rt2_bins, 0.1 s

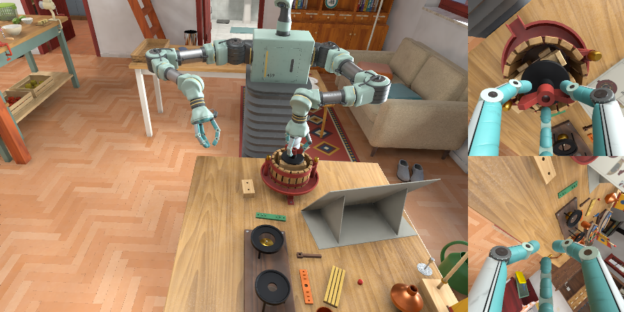R 491 -299 259, 55 32 -77, 66 39 64, 24, tips 0 -20 146, 17 10 146, -17 10 147. L 422 59 200, -2 2 -100, 3 100 2, 50, tips 0 33 147, 29 -17 146, -28 -17 146. Base. Camera 1449 -179 940, -79 -2 -61, -4 100 3

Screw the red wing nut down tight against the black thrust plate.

0 128 128 128 128 128 128 212 128 128 128 128 128 128 128 128 128 128 128 129 128 128 111 180 128 127 128 127 129 128 129 128 128 128 128 128
